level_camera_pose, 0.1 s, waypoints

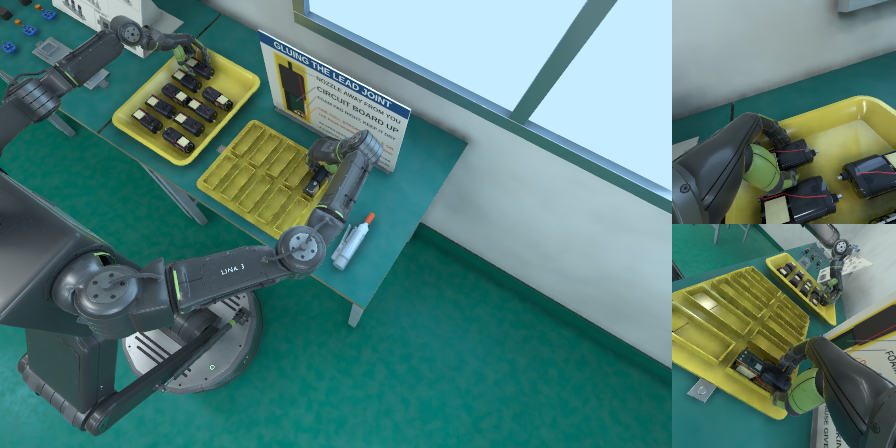R -34 955 526, -3 100 2, -84 -4 53, 28, tips 15 24 124, 24 67 126, 6 67 125, -10 42 56, -22 42 51. L -421 968 900, 36 91 -22, -52 0 -85, 39, tips 15 -19 124, 24 -74 125, 6 -74 125, -10 -40 66, -22 -39 59. Base. Camera 1797, 0 93 36, 100 0 0
R491739382497600502416496553028t500500500i500500500m500500500r500500500l500500500 L395742475536591478448500415039t500500500i500500500m500500500r500500500l500500500 B500500500

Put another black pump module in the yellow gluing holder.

R492739382497600502416496554037t500495500i500506500m500506500r499499501l501499501 L395742475536591478447500415024t501488498i499504499m500504499r500500498l501500498
